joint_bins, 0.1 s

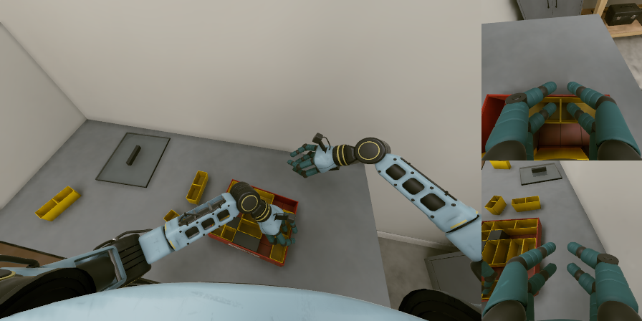R joints 22 54 -37 102 90 -52 40, 491 -164 174, 27 68 -67, 93 -37 0, 16, tips 19 -16 131, 19 16 131, -19 16 131, -19 -16 131. L joints 16 10 -59 93 54 -67 33, 279 -140 75, -22 -65 -73, -95 32 1, 15, tips 19 15 131, 19 -15 131, -19 -16 131, -19 16 131. Torso joints 878. Base. Head 3 56. Camera 125 1 707, 56 3 -83, 5 -100 0

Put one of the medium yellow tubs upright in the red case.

132 121 122 129 118 126 135 36 128 128 128 128 128 128 128 128 128 128 128 128 121 141 135 148 125 127 141 35 128 128 128 128 128 128 128 128 128 128 128 128 128 128 128 128 128 128
